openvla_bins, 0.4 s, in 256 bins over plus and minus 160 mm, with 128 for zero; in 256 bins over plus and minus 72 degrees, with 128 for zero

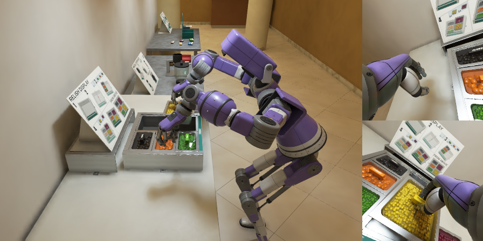R -6 -87 1415, -2 87 49, -100 -4 2, 10, tips 16 35 124, 23 60 125, 6 59 126, -10 43 56. L -52 85 1096, 0 87 49, 91 -20 37, 29, tips 15 -25 124, 24 -68 125, 7 -69 125, -10 -40 66. Base. Camera 817, 0 -87 -49

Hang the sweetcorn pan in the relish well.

134 136 121 128 128 128 0 128 128 128 128 128 128 128 128 128 128 128 128 136 133 119 128 126 127 79 128 128 128 128 128 128 128 128 128 128 128 128 128 128 128
